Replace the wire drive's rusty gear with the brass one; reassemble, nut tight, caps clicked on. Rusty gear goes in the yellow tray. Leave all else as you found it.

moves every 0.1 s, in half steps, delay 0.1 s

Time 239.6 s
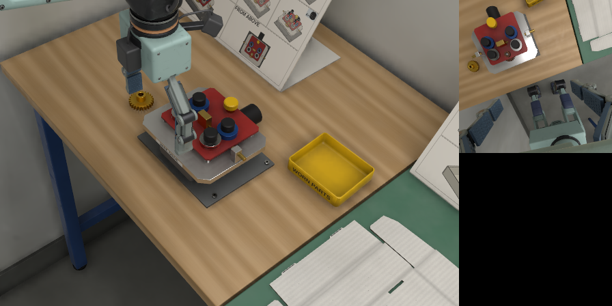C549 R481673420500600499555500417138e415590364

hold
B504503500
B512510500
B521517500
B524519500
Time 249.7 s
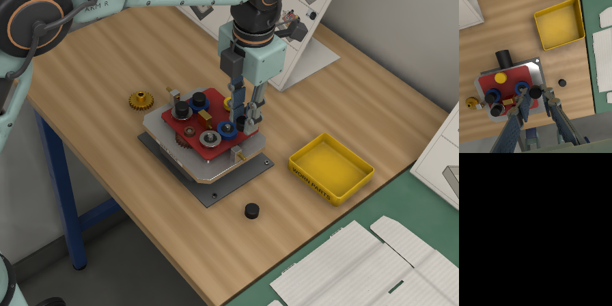C549 R520694438499600500565501424024e450601391

R563554427
R541586450
R522606475
R508604492
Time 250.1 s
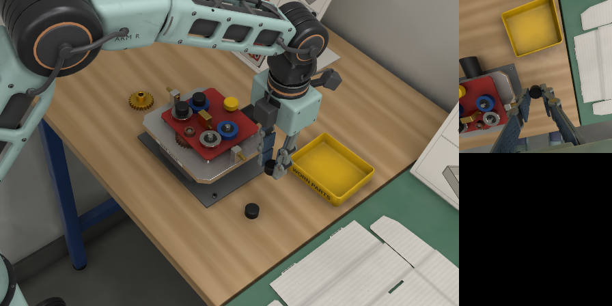C549 R530710427499600501565501424024e459606390

R501590498499500497500
R498564499
R497538501
R499516502
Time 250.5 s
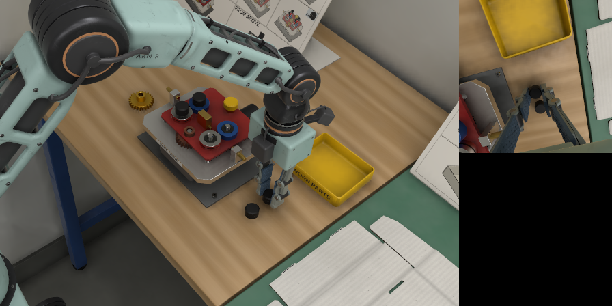C549 R530725426500600500565500424024e464610392

hold
R500500500
hold
R500500500500500500510
R500500500500500500509
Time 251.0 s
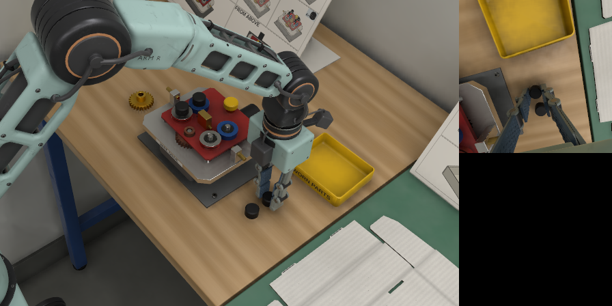C549 R530726426500600500565500424025e464610392

hold
hold
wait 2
R500484500
R500462500
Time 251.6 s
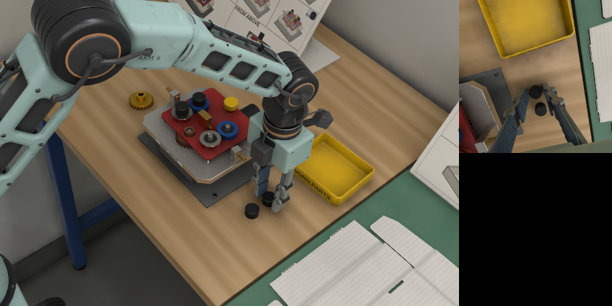C549 R530726426500600500565500424033e464610392

R500430500
R498408504
R487394514
R474394530
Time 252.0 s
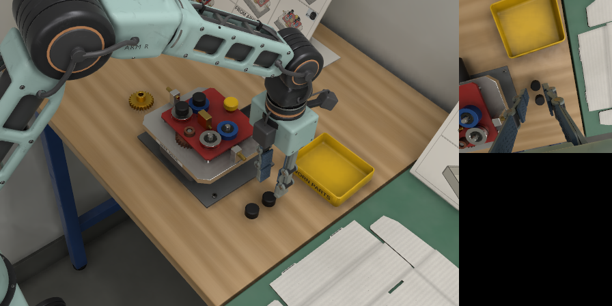C549 R530709427500600500565500424033e457604389

R454420556
R435454578
R424480593
R419494595
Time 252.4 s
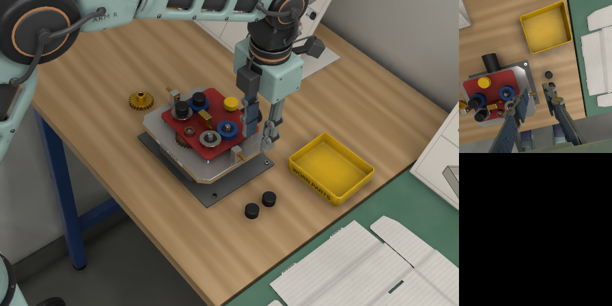C549 R519694440500600500565500424033e448601392

R420502594
R423506591
R433520578
R447532560
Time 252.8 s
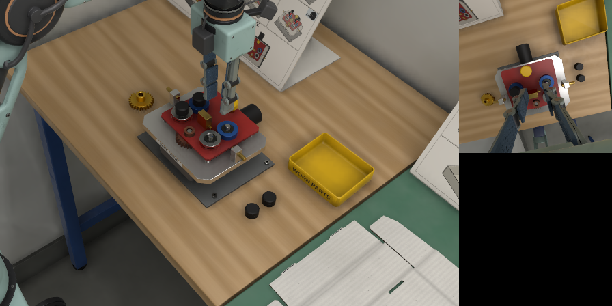C549 R502695460501600500565499424033e444601399

R473538532
R492536509
R503522499
R501506498502500501480
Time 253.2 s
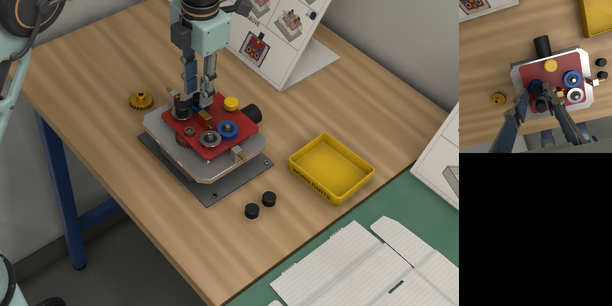C549 R496702466500600499565499424033e445603402

R500500500
hold
hold
hold
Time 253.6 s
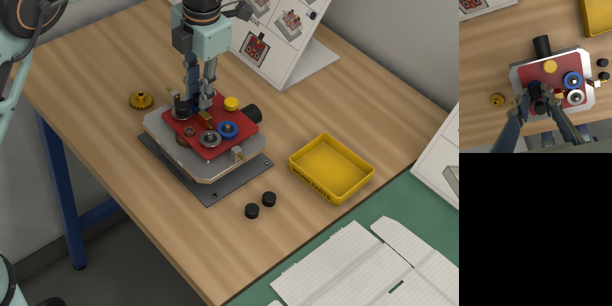C549 R497703466500600500565500424025e445603402

hold
hold
hold
R499488502
R497476503
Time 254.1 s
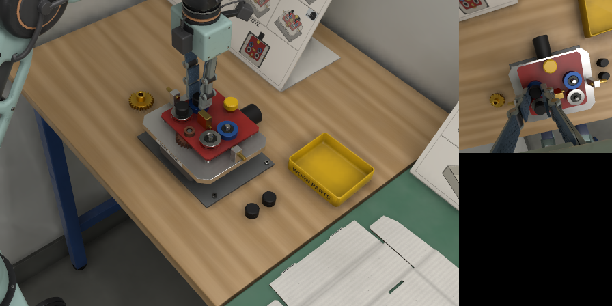C549 R497703466500600500565500424024e445603402

R481460505
R458458506
R426468509
R400480515
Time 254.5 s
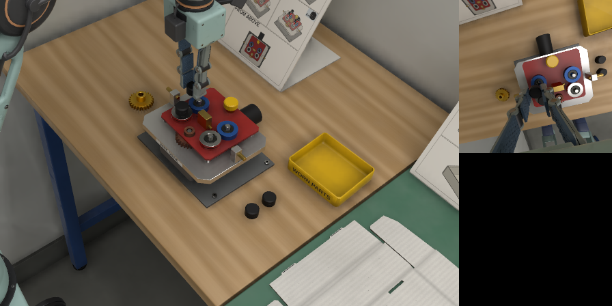C549 R490695467500600501565500424024e439599398

R387492518
R385506517
R395534515
R413562514
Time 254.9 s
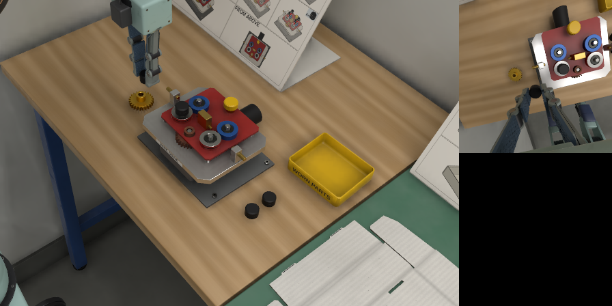C549 R466695471501600500565500424024e430596396

R446590509
R474604504
R491600500501500503500
R498582499e528520530
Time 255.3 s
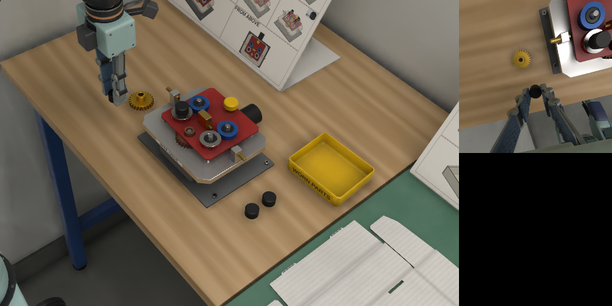C549 R456715472500600500565499424024e432599403

R501558498
R500534500
R498514499
hold
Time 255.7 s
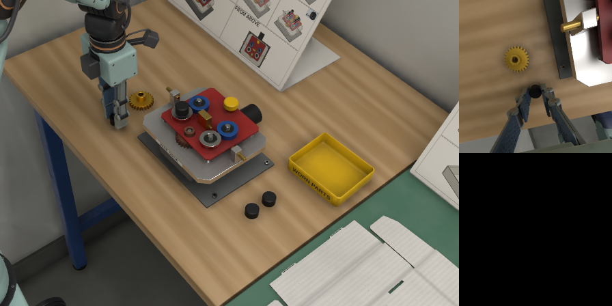C549 R456726472500600500565500424024e435601407

hold
hold
R500500500500500500510
R500500500500500500509
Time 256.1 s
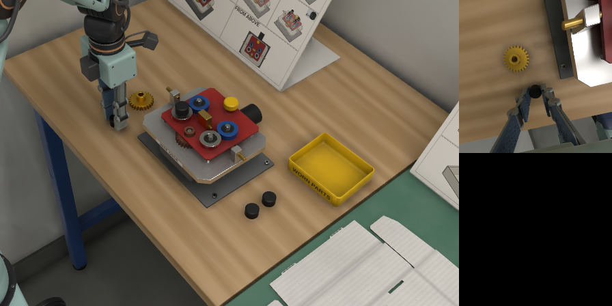C549 R456726472500600500565500424025e435601407

hold
hold
hold
hold
R502484501
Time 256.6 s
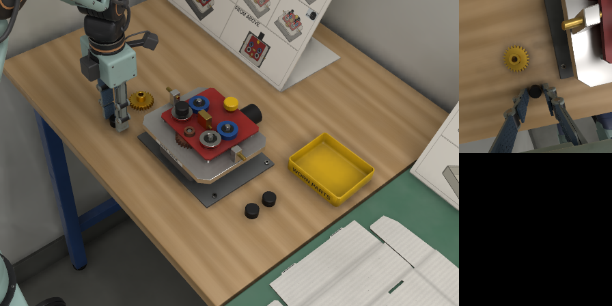C549 R456726472500600500565500424033e435601407

R502464501
R499436502
R502412501
R513398495
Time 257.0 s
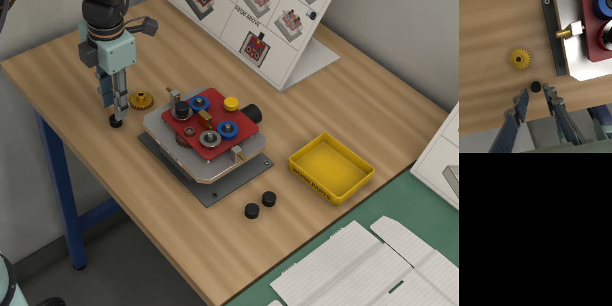C549 R456713472500600500565500424033e432598401

R532394488
R562416477
R591448466
R609478461
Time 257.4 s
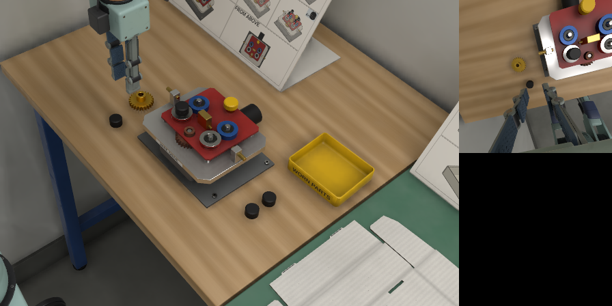C549 R468695468500600501565501424033e431595394

R610498459
R591520466
R568532475
R534538487499500497500
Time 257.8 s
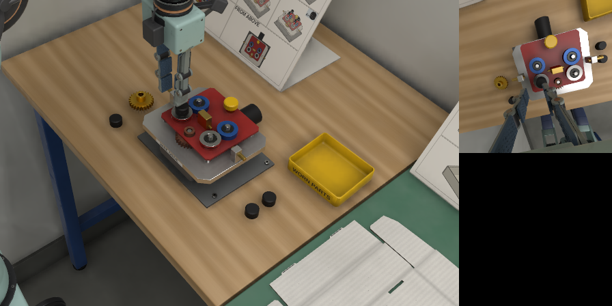C549 R488698460499600500565501424033e438598395

R511536494
R500522500
R497514501500500500480
hold
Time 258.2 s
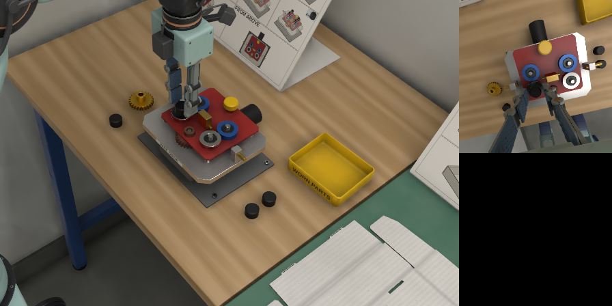C549 R489701460501600500565499424033e439598396

hold
hold
hold
hold
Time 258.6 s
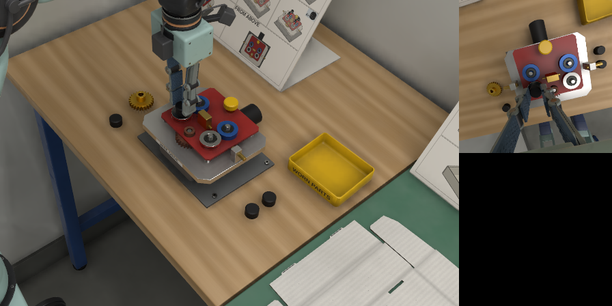C549 R489701460501600500565500424024e439598396

hold
hold
R500500500
R495486502
R474466515
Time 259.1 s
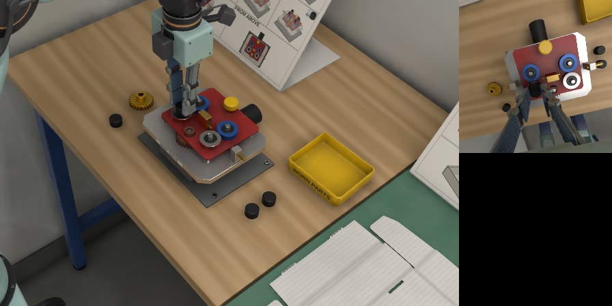C549 R489701460500600500565500424024e439598395

R448452529
R418466547
R398484558
R387496564
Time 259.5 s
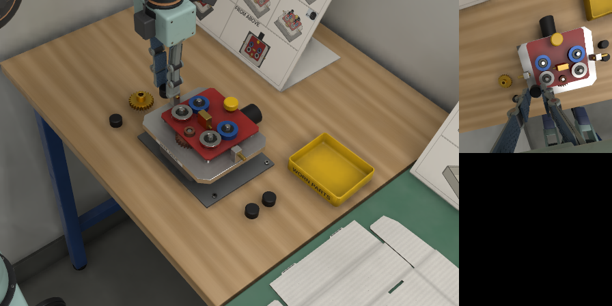C549 R476693467500600500565500424024e433596396

R388504562
R395524559
R407548553501500503500
R433582538
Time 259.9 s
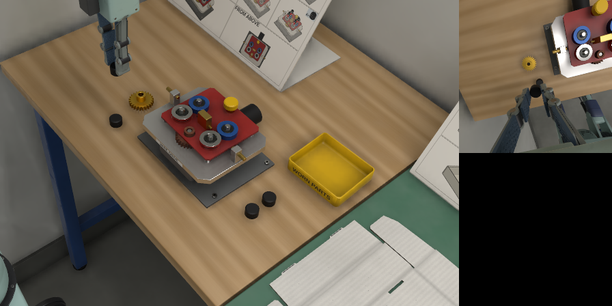C549 R453697481501600500565499424024e429598403

R463606521
R485608509
R496596500
R501568498
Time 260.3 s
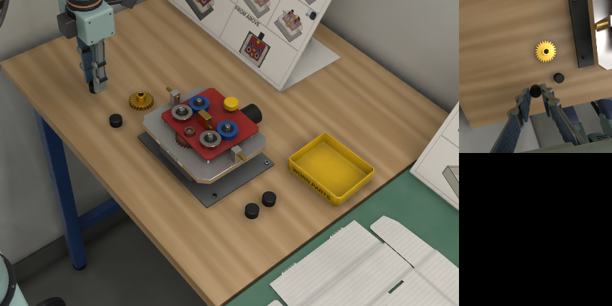C549 R445718485500600499565500424024e432603412

R503540499
R503518499
hold
hold
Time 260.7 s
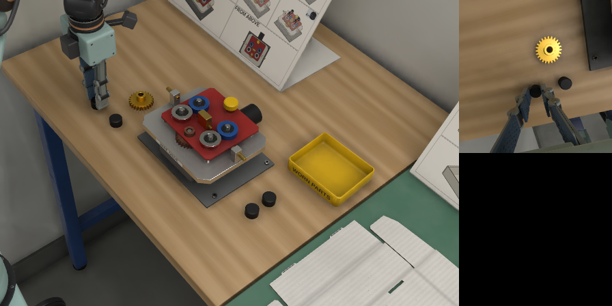C549 R445724485500600500565500424024e433604414

R501508498
R501504498500500500510
R501502498
hold
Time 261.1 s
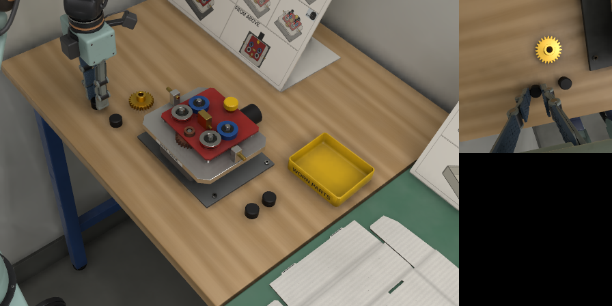C549 R445725485500600500565500424033e433604414

hold
hold
hold
R500482500
R502460501500504500500
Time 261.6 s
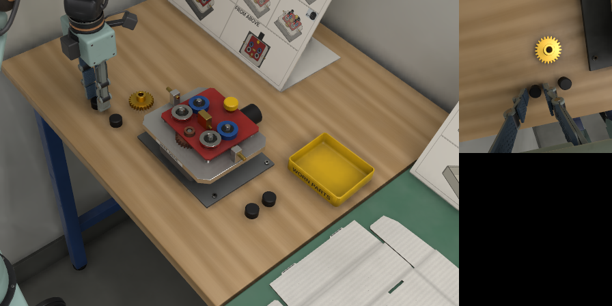C549 R445725484500600500565500424034e433604414

R502432501500520500500
R504412500499542502500
R515404496499568502500
R534406491497590501500
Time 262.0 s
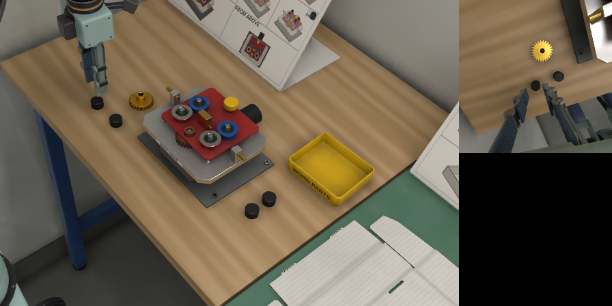C549 R446708484500600501546501411034e428599406

R562426483497600501500
R585452476500602500500
R600478472500602500500
R602494471499602502500
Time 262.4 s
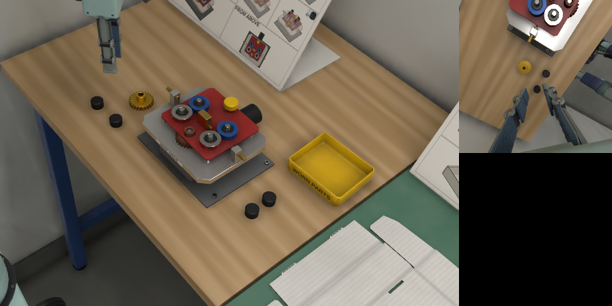C549 R460694480500600501473501404034e429598403

R605502470499602502500
R605500470500600500500
R606500468498602499500
R605502470498602499500
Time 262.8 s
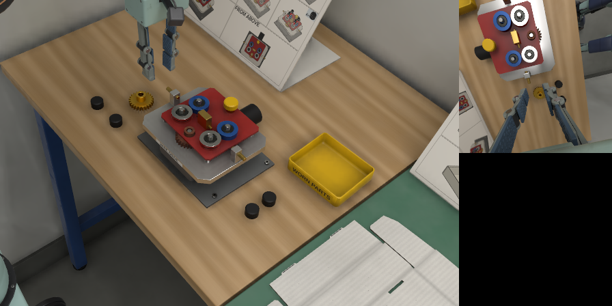C549 R483694474499600500413499450034e435601406

R604504472501600498500
R599510469501594498500
R586526472500566500500
R567540481500534500500
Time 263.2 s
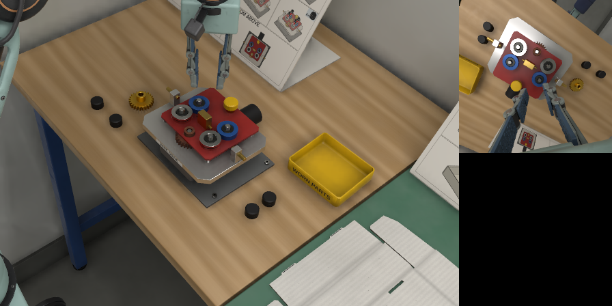C549 R505695467499600500402499520034e443606411

R537544490
R510538498e512506503
R498522499499500497500e503500497
R500508500501500498481
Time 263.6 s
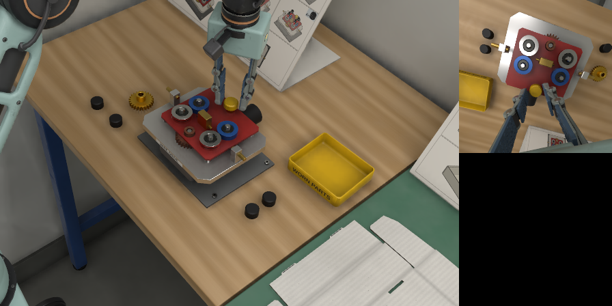C549 R512704465499600500404499529034e447609413

hold
hold
hold
hold
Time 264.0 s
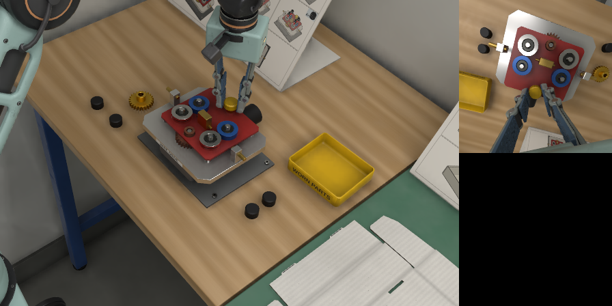C549 R512704465500600500404500529026e447609413

hold
hold
hold
R500498500498452499500
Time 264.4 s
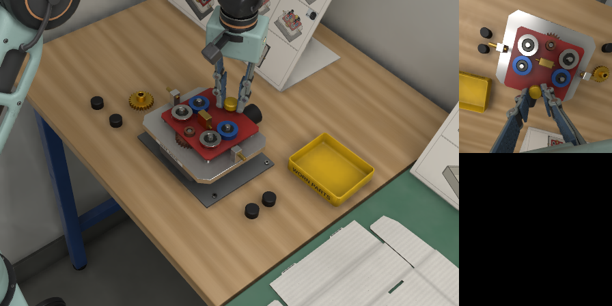C549 R512704465500600500404500529026e447609413

R500498500499402497500
R500498500501386498500
R500498500501384498500
R500498500501386498500
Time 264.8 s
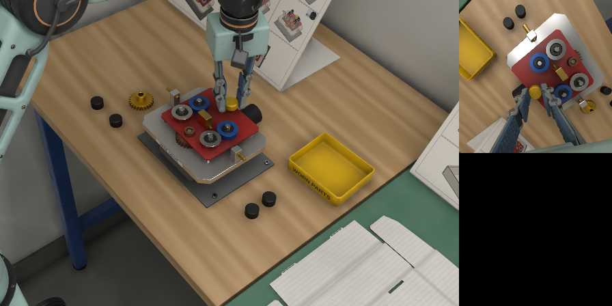C549 R512704465499600500413499451026e450609410

R500498500501386498500
R500498500501386498500
R500498500501384498500
R500498500503386499500
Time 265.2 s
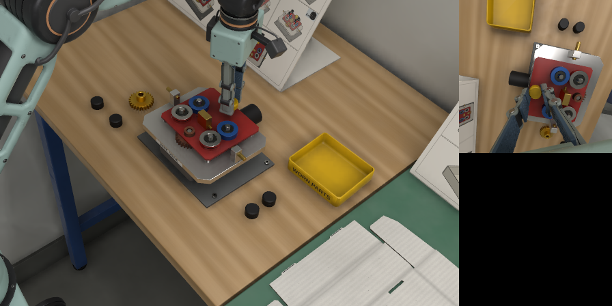C549 R512704465499600499480499402026e453609406

R502498501503384499500
R500498500503384499500
R500498500503386499500
R500498500503384499500
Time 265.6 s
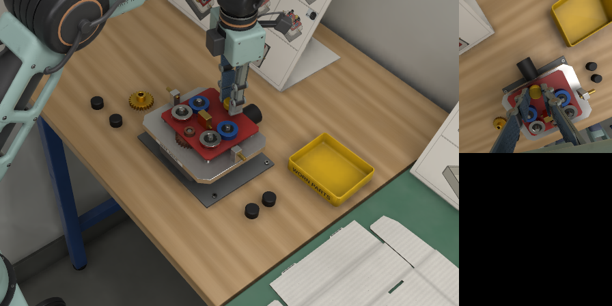C549 R512704465500600499563499422026e456609403

R500498500503384499500
R500498500502386501500
R499496502500386500500
R499496502501384498500
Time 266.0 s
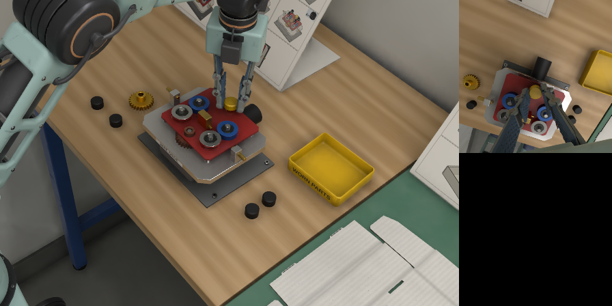C549 R512704465500600500600500498026e460610399

R499496502501384498500e525508478
R499496502501384498500
R499496502501384498500
R497496501503386499500
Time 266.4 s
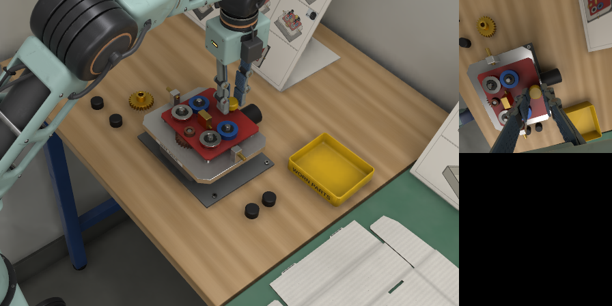C549 R512704465500600499565501576026e465612395

R497496501503386499500
R497496501503384499500
R497496501503392499500
R497496501503432499500
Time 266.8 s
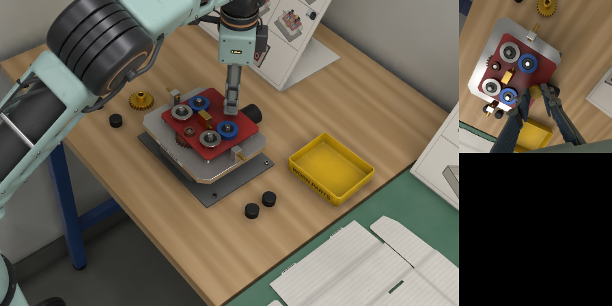C549 R512704465500600499486501599026e470615391

hold
hold
hold
R500500500500500500500
hold
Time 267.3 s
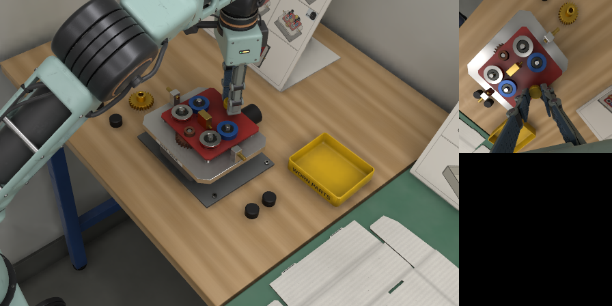C549 R512704465500600499475501597026e470615391

hold
hold
R498500499500500500510
hold
hold
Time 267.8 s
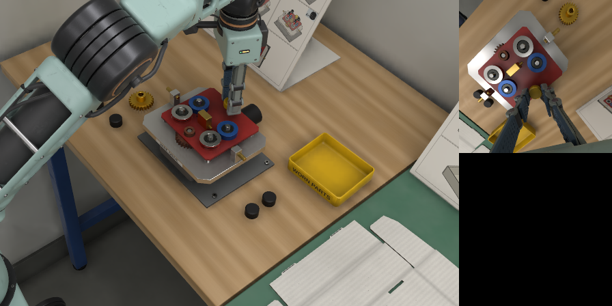C549 R512704465500600499475501597036e470615391

hold
R500500500502520501500
R500498500502564501500
R498496499502600501500
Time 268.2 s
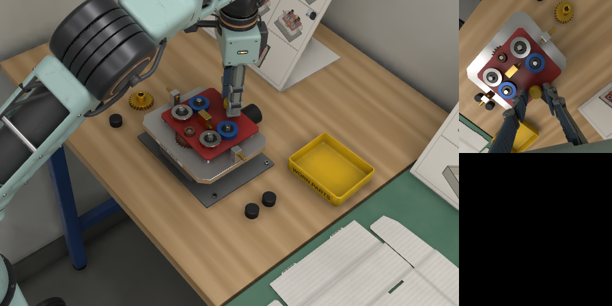C549 R512704465500600500497500600036e469614391

R498498499499612502500
R500500500499614502500
R502500501499616502500
R500500500500616500500
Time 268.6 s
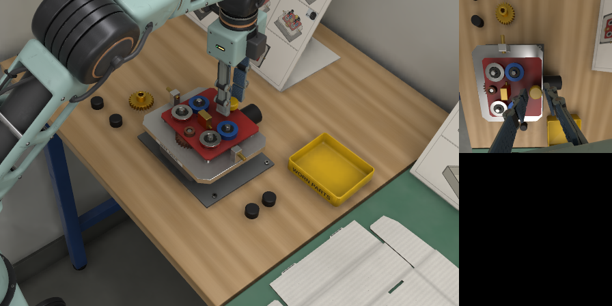C549 R512704465500600500574500567036e464611395

R500500500500614500500
R500500500499614502500
R500500500501616503500
R500500500500616500500
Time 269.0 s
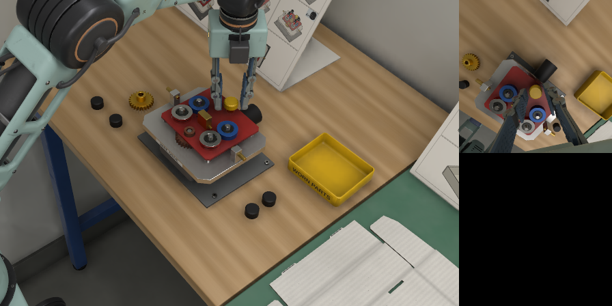C549 R512704465500600500599500486036e459609399

R500500500500614500500
R500500500499616502500
R501500498499616502500e488498512
R500500500500614500500
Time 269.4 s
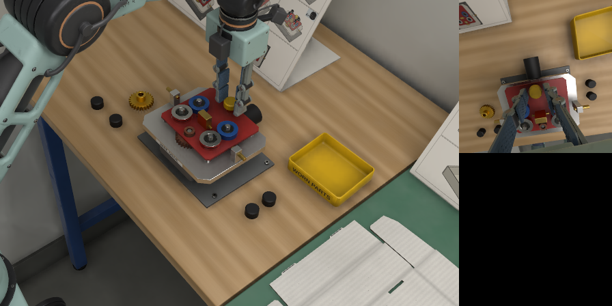C549 R512704465500600500553500415036e456609403

R500500500502616501500
R500500500502614501500
R500500500499614502500
R500500500499614502500
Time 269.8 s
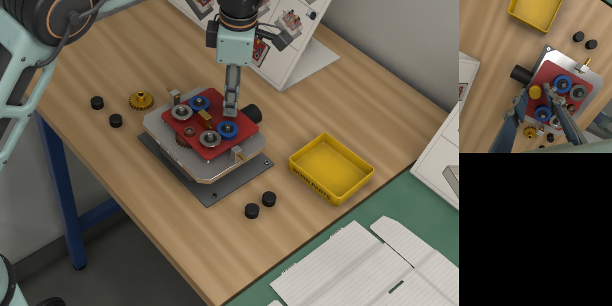C549 R512704465500600500469500405036e452608406

R500502500500616500500
R500500500500616500500
R500500500500616500500
R500502500500614500500
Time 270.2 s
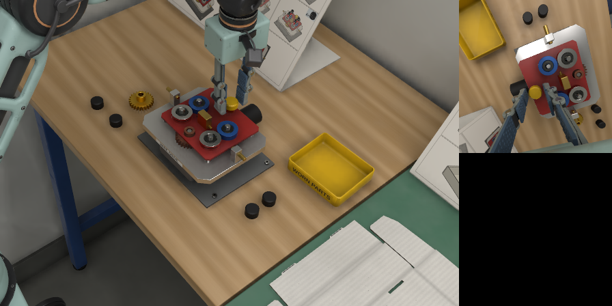C549 R512704465500600500407500463036e448608410

R500500500502616501500
R500500500502598501480
R501500498500554500500
hold
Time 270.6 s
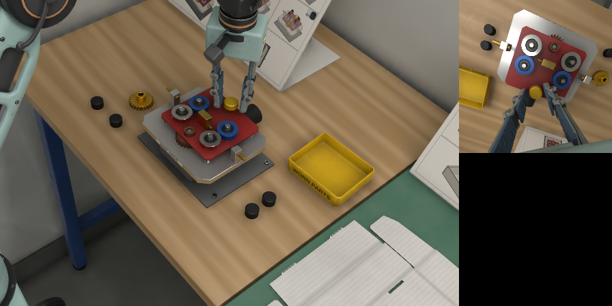C549 R512704465500600500404500529029e446609413

hold
hold
hold
R500500500500482500500
